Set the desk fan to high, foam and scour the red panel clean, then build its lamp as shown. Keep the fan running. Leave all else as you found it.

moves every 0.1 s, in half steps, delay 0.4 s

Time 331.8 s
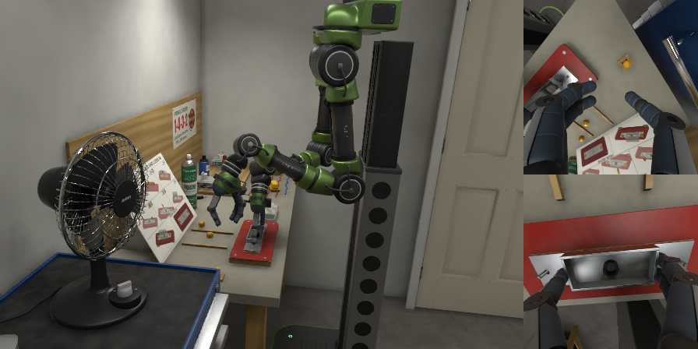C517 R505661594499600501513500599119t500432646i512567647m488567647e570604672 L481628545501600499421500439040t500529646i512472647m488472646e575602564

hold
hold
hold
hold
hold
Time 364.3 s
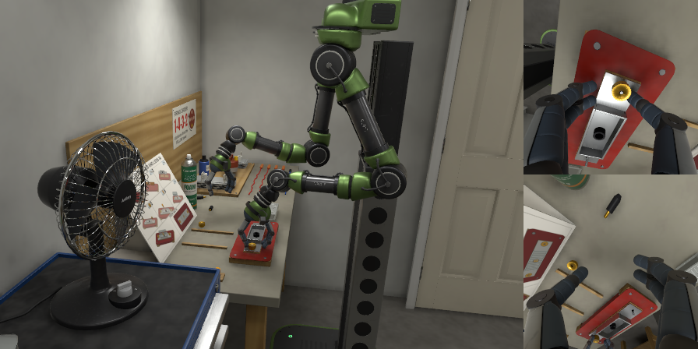C517 R466643651500600500579500562065t500459645i512540647m488540647e564604671 L505660572499600500401499486042t500531646i512472647m488472647e603590545

L515500505
L517500505
L517500503t500497499
L516500501t500500499
L514500499t500502500
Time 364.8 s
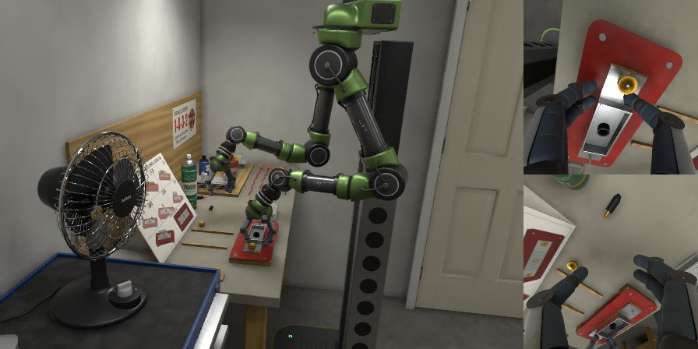C517 R466643652500600500579500562065t500459645i512540647m488540647e564604671 L506660575499600500401499486038t500527645i512472647m488472647e602590542

L514498497t500503500
L513498495t500503501
L515500491t500503501
L514500489t500503501
L514502487t500503501
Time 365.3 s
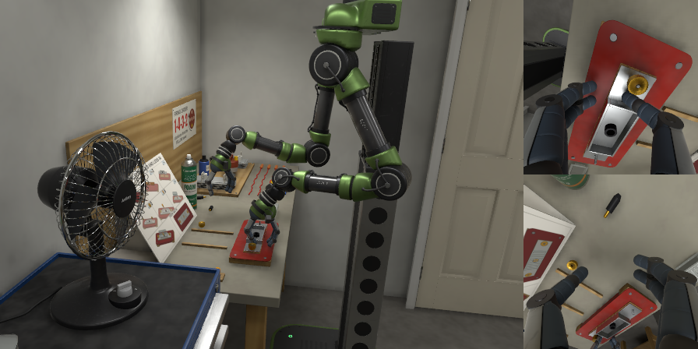C517 R466643651500600500579500562065t500459645i512540647m488540647e564604671 L510660575500600500401500486036t500525644i512472647m488472647e602589538

L511502484t500503501
L509502482t500503501
L506502480t500504501
L504502481t500505501
L501502482t500507501
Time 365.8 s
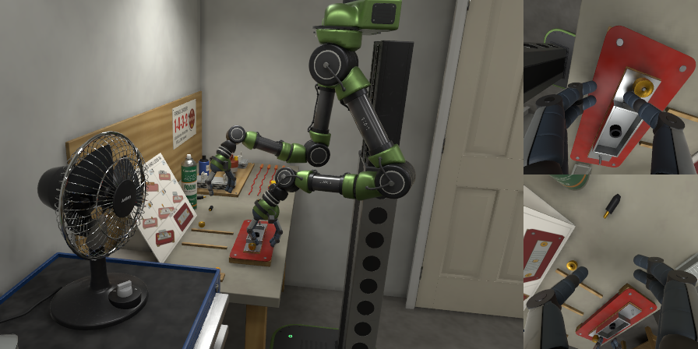C517 R466643652500600500579500562065t500459645i512540647m488540647e564604671 L512660575499600500401499487038t500527645i512472647m488472647e604587537

L499502482
L496502480t500509501
L494502481
L493502483t500511502
L489502486t500511502
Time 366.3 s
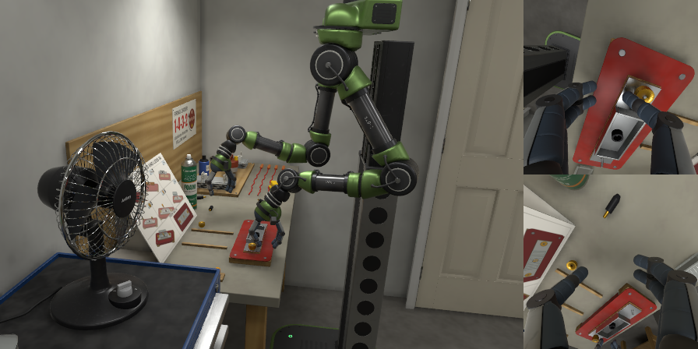C517 R467643652500600500579500562065t500459645i512540647m488540647e564604671 L514660571499600500401499487036t500525645i512472647m488472647e608585539

L488502488t500512502
L486502488t500513502
L482502493
L480500494t500512501
L479500498t500512501
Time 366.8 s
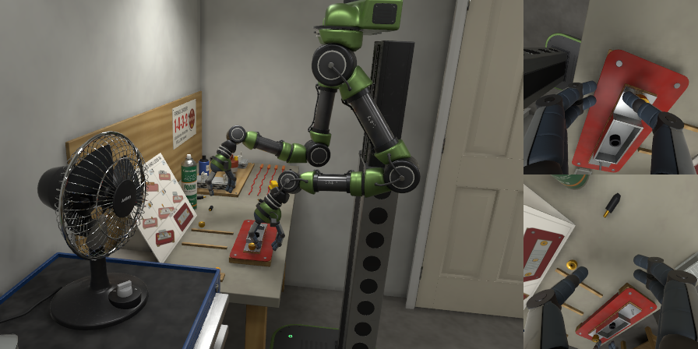C517 R467643651500600500579500562065t500459645i512540647m488540647e564604671 L513660568500600500401500486037t500526645i512472647m488472647e611585545

L478500500t500512501
L478500504
L479500506t500509501
L483500509
L489500508t500498500
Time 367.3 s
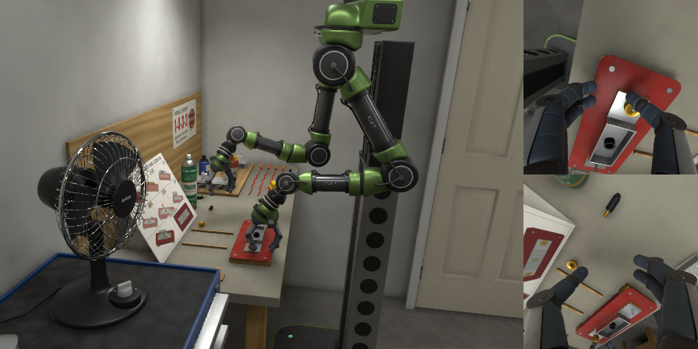C517 R467643651500600500579500562065t500459645i512540647m488540647e564604671 L511660566500600500401500486041t500530645i512472647m488472647e611586550

L492498510t500492499
L494498509t500491499
L494498511t500492499
L494498513t500493499
L495498517t500493499
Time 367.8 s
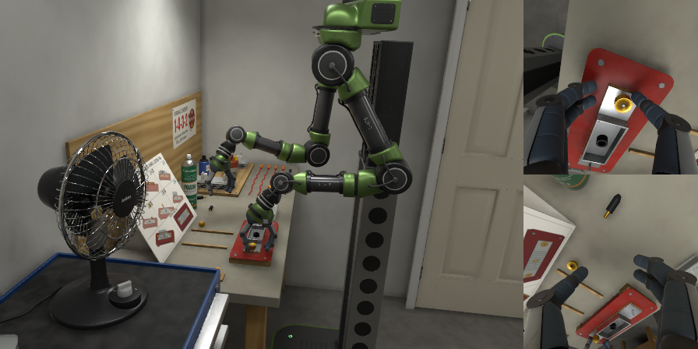C517 R466643652500600500579500562065t500459645i512540647m488540647e564604671 L507661567500600500401500486049t500538646i512472647m488472647e608588551

L497498519t500492499
L501500518t500492499
L505500515t500492499
L507500515
L509500513t500492499
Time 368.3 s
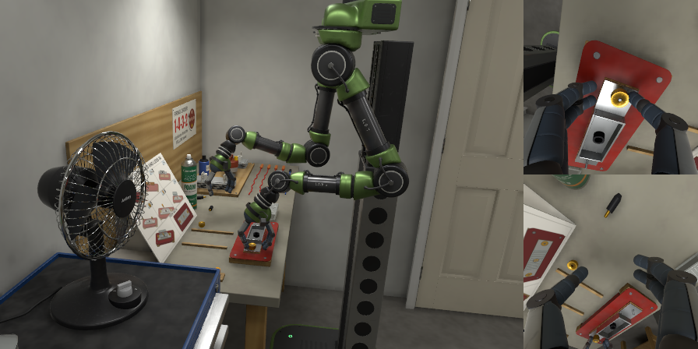C517 R466643651500600500579500562065t500459645i512540647m488540647e564604671 L505660569500600500401500486043t500532646i512472647m488472647e605590548

L510500512
L512500512t500493498
L514500512t500493498
L516500507
L515500505
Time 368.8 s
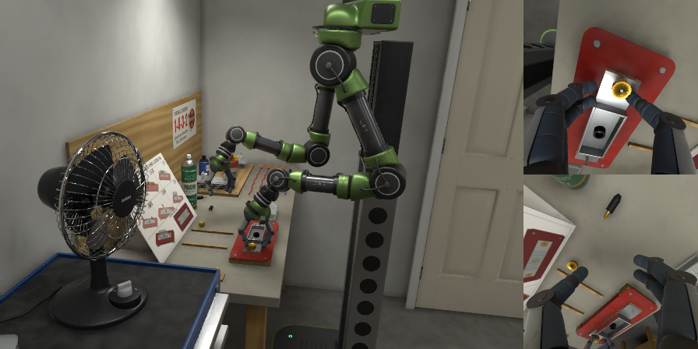C517 R466643651500600500579500562065t500459645i512540647m488540647e564604671 L505660573499600500401499486041t500530646i512472647m488472647e602590545

L517500505t500496499
L517500503
L516500501t500499500
L516500499t500501501
L516500497t500502501
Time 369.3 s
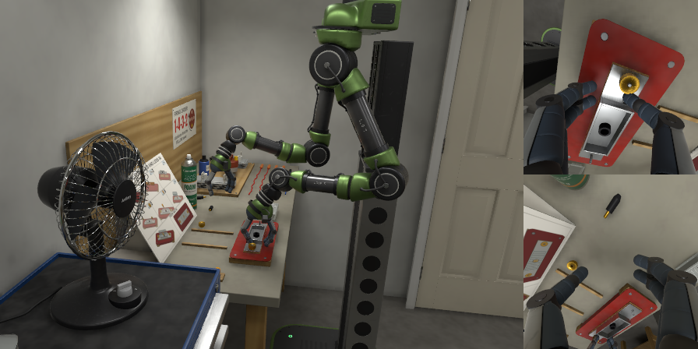C517 R466643652500600500579500562065t500459645i512540647m488540647e564604671 L507660575500600500401500486036t500525644i512472647m488472647e602590541

L515500495t500503501
L515500491t500503501
L514500489t500503500
L514500487t500503500
L511500484
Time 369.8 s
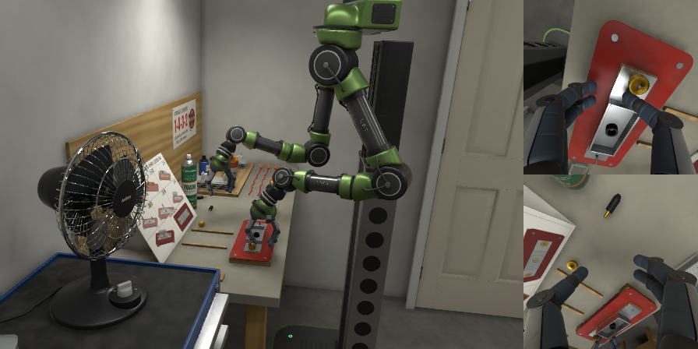C517 R466643652500600500579500562065t500459645i512540647m488540647e564604671 L510660575500600500401500486036t500525645i512472647m488472647e602589538

L510502480
L510502476t500502500
L508502476
L502502479t500505501
L498502480t500506502
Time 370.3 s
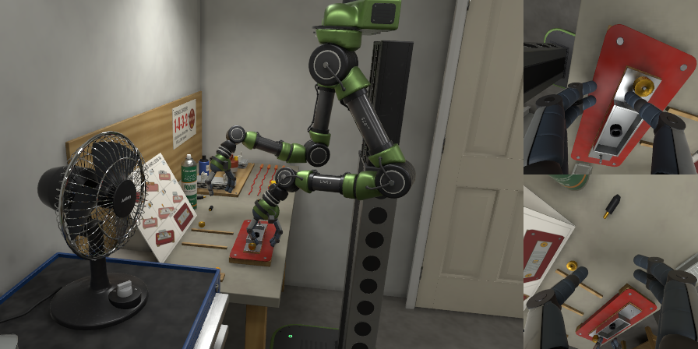C517 R466643652500600499579500562065t500459645i512540647m488540647e564604671 L512660575499600501401499487039t500528645i512472647m488472647e605587537

L497502482t500507502
L495502487t500508502
L496502491t500510502
Lt500511502
Lt500511502
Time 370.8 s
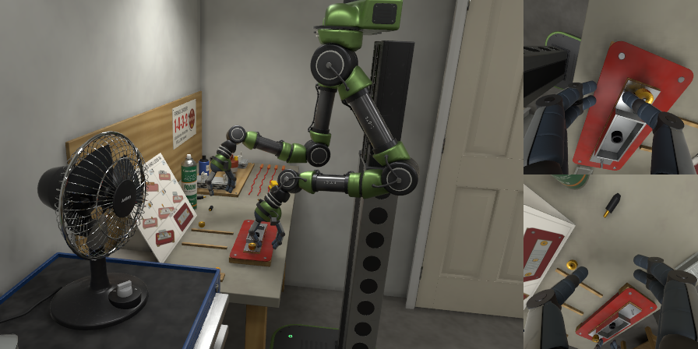C517 R467643651500600500579500562065t500459645i512540647m488540647e564604671 L514660570499600500401500487035t500524644i512472647m488472647e609585540

Lt500512502
hold
Lt500513502
Lt500513501
L498500498t500501500i500502499m500502500
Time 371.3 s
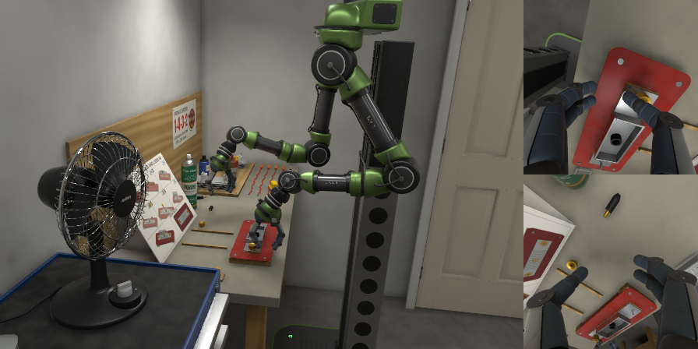C517 R467643651500600500579500562065t500459645i512540647m488540647e564604671 L514660569500600500401500486037t500526645i512472647m488472647e610585543

L502496498t500493498i500507498m500506499
L502488498t500485495i500512497m500512497
L502476500t500479493i500516496m500515496
L486472503500486500500t500506502i500497501m500498501
L466482504500464500500
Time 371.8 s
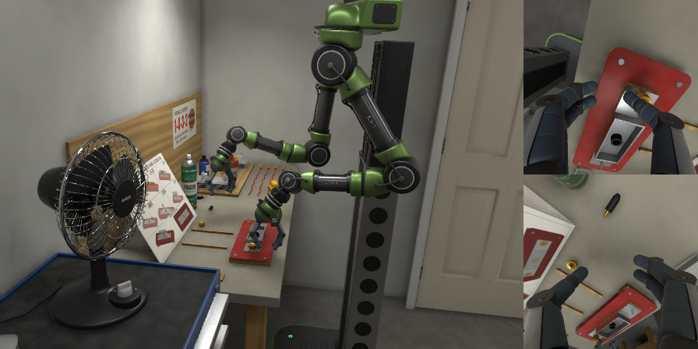C517 R467643651500600500579500562065t500459645i512540647m488540647e564604671 L514660569499600500401499486036t500527645i512473646m488473647e610585543

L444492505500444500500i500490503
L434498505500432500500m500496501
L442508503500442500500
L466524502500464500500
L488530500
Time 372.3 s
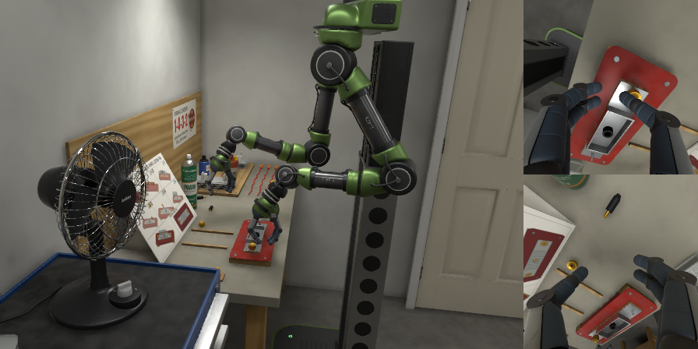C517 R466643651500600500579500562065t500459645i512540647m488540647e564604671 L511656569500600500403500474028t500523645i512478646m488478646e609586543

L500520500
L504508499
hold
hold
hold
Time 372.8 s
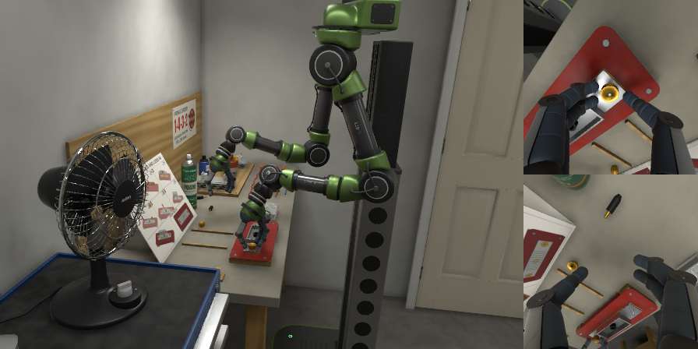C517 R466643651500600500579500562065t500459645i512540647m488540647e564604671 L501659570500600501416500445034t500526645i512475647m488475647e596594546

hold
hold
hold
hold
hold
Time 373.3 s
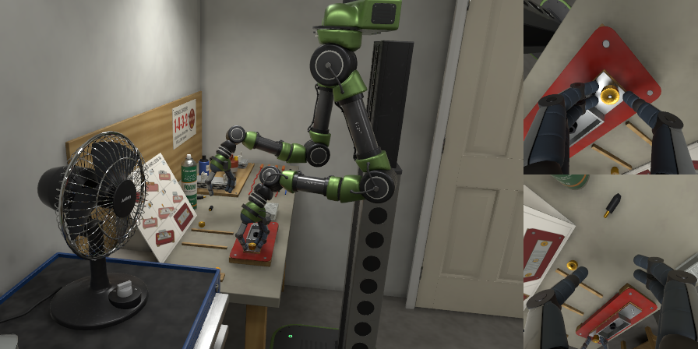C517 R466643651500600500579500562065t500459645i512540647m488540647e564604671 L501661569500600501416500445034t500526645i512475647m488475647e596594546

hold
hold
L500498502500502500500t500495500i500505500m500505500
L500498502498504498500
Lt500495500i500506500m500505500
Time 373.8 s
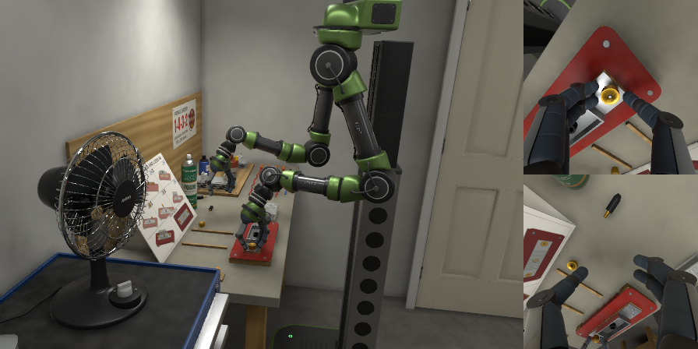C517 R466643651500600500579500562065t500459645i512540647m488540647e564604671 L501661569500600500416500445034t500526645i512475647m488475647e596594546

Lt500495500i500506500m500505500
Lt500495500i500505500m500505500
L502500500500502500500t500498500i500506500m500505500
L502500500500516500500t500501500i500500499m500505500
L502500502500530500500i500500499m500502500
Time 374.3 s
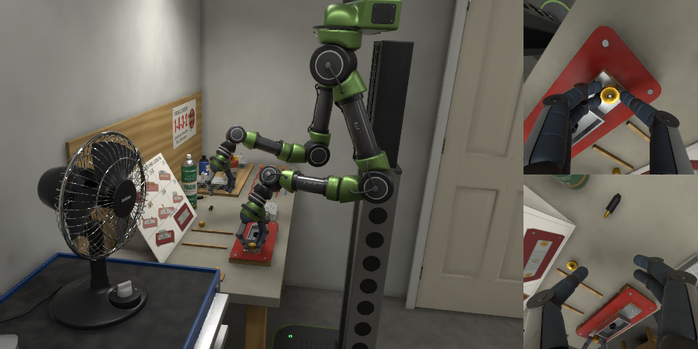C517 R466643651500600500579500562065t500459645i512540647m488540647e564604671 L501660570500600500415500447024t500521645i512480647m488480647e595594546

L502500502500542502500t500484494i500513495m500510496
L500500500500548502500t500472487i500522491m500518492
L500498500500550502500t500475488i500521492m500516493
L502498500500550500500t500474486i500524490m500518491
L502498500500550500500t500472484i500527488m500521490
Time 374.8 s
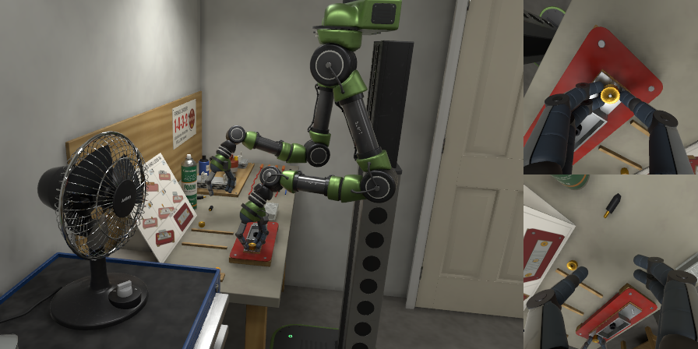C517 R466643651500600500579500562065t500459645i512540647m488540647e564604671 L501661570501600499410500457020t500520646i512482647m488485647e596594546

L502498500500546500500t500469482i500530486m500523489
L502496500500532502500t500466479i500533484m500525487
hold
Li500533483
hold
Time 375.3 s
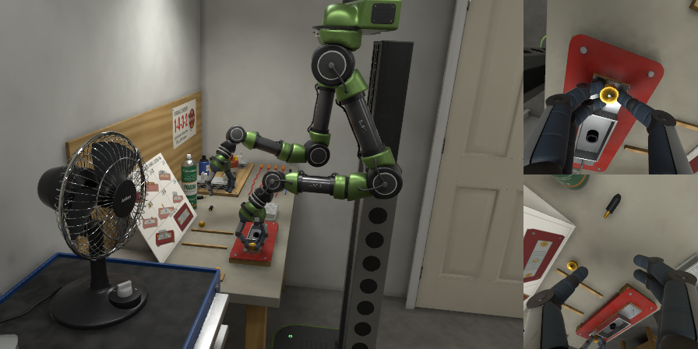C517 R466643652500600500579500562065t500459645i512540647m488540647e564604671 L501661570501600499400501493013t500516644i512483647m488488646e601592551

L502496498500502500500
hold
hold
hold
hold
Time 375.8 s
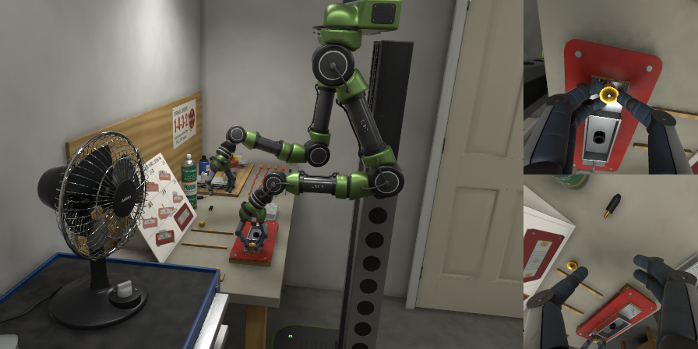C517 R466643652500600500579500562065t500459645i512540647m488540647e564604671 L501661570500600499400500503013t500515644i512483647m488488645e602592553

hold
hold
hold
hold
hold
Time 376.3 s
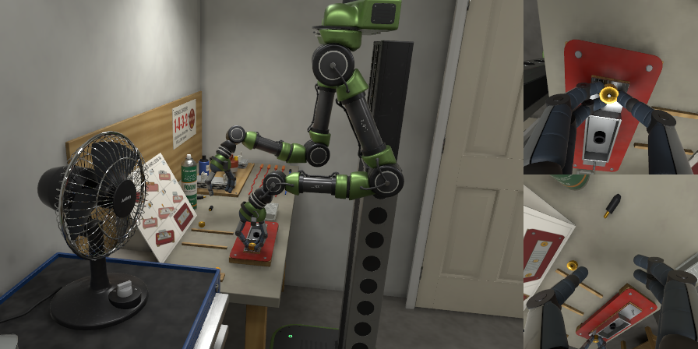C517 R466643652500600500579500562065t500459645i512540647m488540647e564604671 L501661570500600499400500503013t500516644i512483647m488488645e602592553

hold
hold
hold
hold
L502500500500500500500
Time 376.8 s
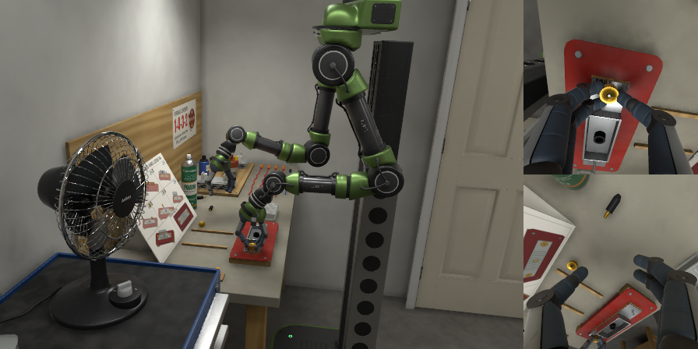C517 R466643652500600500579500562065t500459645i512540647m488540647e564604671 L501661570500600499400500503013t500516644i512483647m488488645e602592553

hold
hold
hold
hold
L502500500500500500500
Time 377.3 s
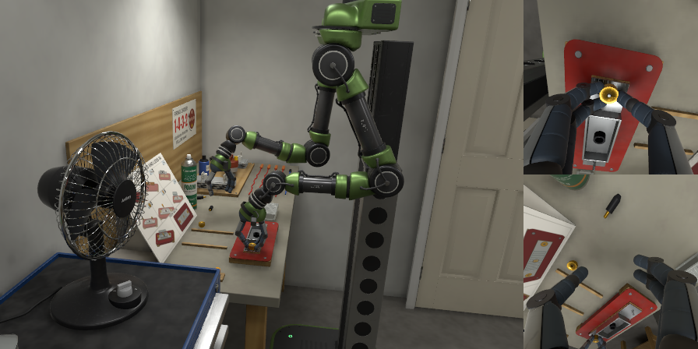C517 R466643652500600500579500562065t500459645i512540647m488540647e564604671 L501661570501600499400501503013t500515644i512483647m488488645e602592553

hold
hold
Lt500467480
L502498500t500477489i500523490m500517492
L502498498500504502500t500494498i500506499m500504499
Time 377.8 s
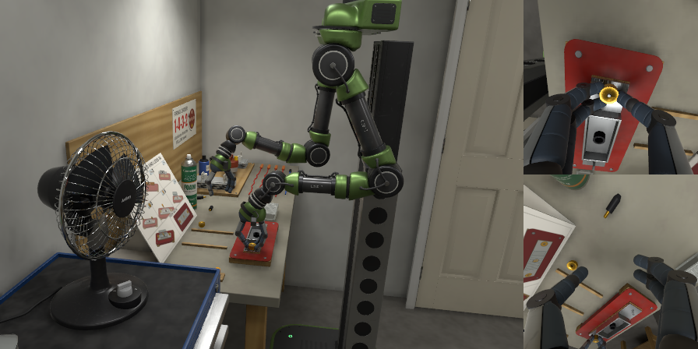C517 R466643651500600500579500562065t500459645i512540647m488540647e564604671 L501661570501600499400501503013t500515644i512483647m488488645e602592553

L502496498t500501500i500499500m500499500
L502496498500504502500t500502500i500498500m500498500
L502498498500496502500t500503500i500497500m500497500
L504500497500478500500t500505500i500496500m500493500
L504500497500460500500t500508500i500494499m500489500
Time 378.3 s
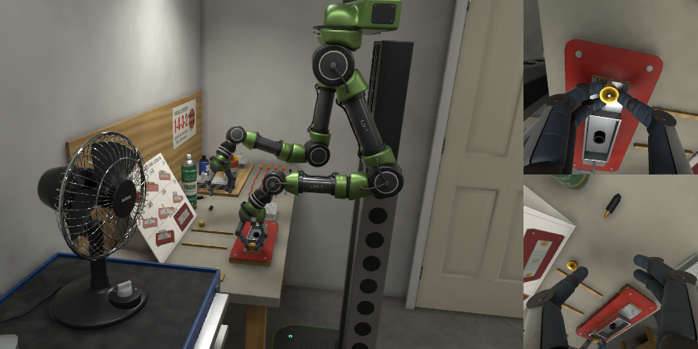C517 R466643651500600500579500562065t500459645i512540647m488540647e564604671 L501661570501600500400501503015t500517644i512482647m488487646e602592553

L502500500500448500500t500505501i500496500m500489500
L500498500500442502500t500503501i500498500m500495501
L500498500498442502500m500499500
L500498500498448500500
L500498500500466500500
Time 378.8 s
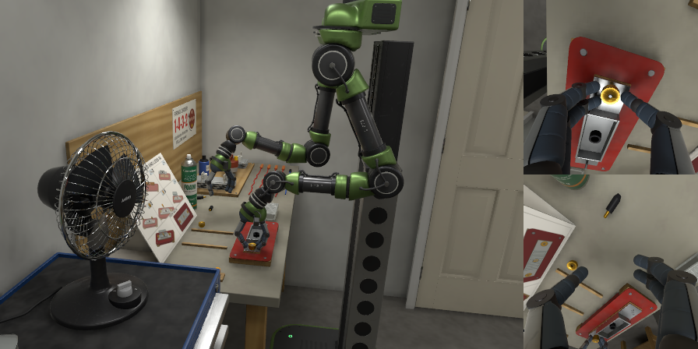C517 R466643651500600500579500562065t500459645i512540647m488540647e564604671 L502661570501600500401501489030t500524645i512476647m488478646e602592552

L500498500500484500500
hold
hold
hold
hold
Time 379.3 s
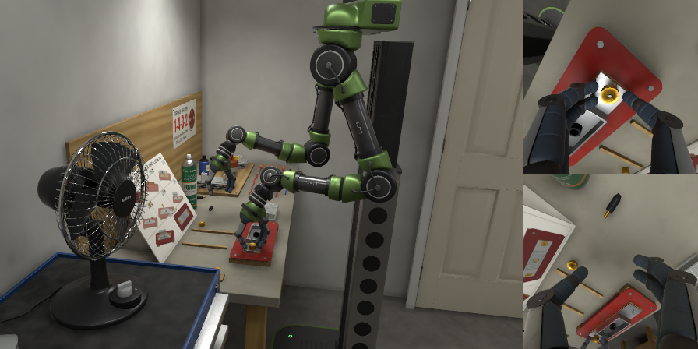C517 R466643651500600500579500562065t500459645i512540647m488540647e564604671 L501660570500600500411500454034t500526646i512475647m488475646e597594546

hold
hold
hold
hold
hold
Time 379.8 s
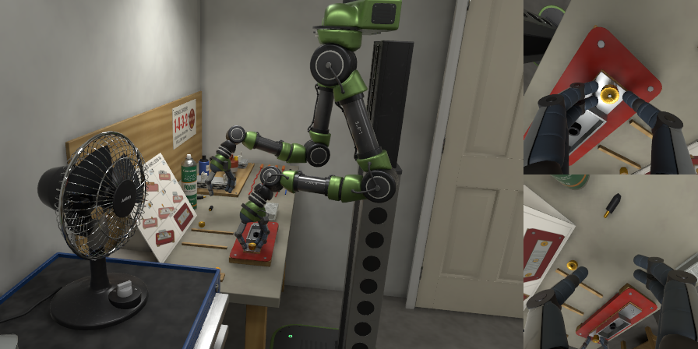C517 R466643651500600500579500562065t500459645i512540647m488540647e564604671 L501660570500600500412500453034t500526646i512475647m488475646e596594546

hold
hold
hold
hold
L502500502t500496500i500504500m500503500
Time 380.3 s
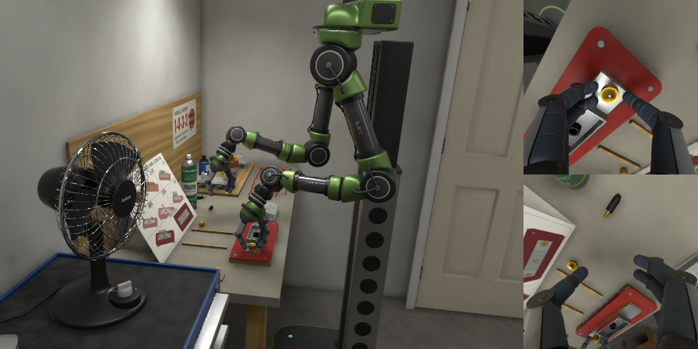C517 R466643651500600500579500562065t500459645i512540647m488540647e564604671 L501660570500600500412500453034t500526646i512475647m488475646e596594546

Lt500495500i500506500m500504500
Lt500495500m500504500
L502500500t500495500i500506500m500504500
Lt500495500i500506500m500504500
L502500500502504500500t500495500i500506500m500504501
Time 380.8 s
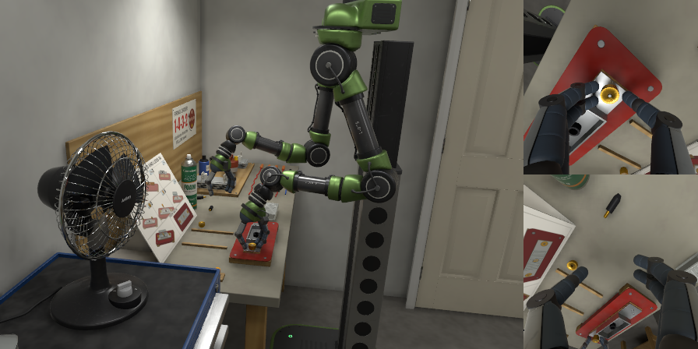C517 R466643651500600500579500562065t500459645i512540647m488540647e564604671 L501660570500600500412500453031t500524646i512476647m488476646e596594546

L502500500502518500500t500500499i500501500m500504501
L502500500500536500500t500501499i500500499m500505500
L502500502500550500500m500506500
L502498502500554500500t500499500i500503499m500501499
L502498502500556500500t500485495i500514496m500510496
